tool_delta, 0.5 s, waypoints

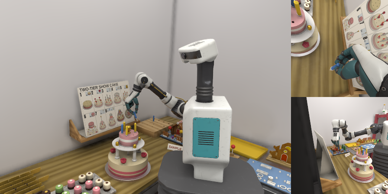R -55 440 1332, 29 96 1, -93 29 -20, 0, tips 15 38 123, 24 59 125, 6 49 124, -10 43 56, -22 42 51. Base. Camera 691, 1 25 97, 100 -4 0

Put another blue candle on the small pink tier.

R579528468484493458499t502507498i499493497m500501500r500500500l500500500 B500500500
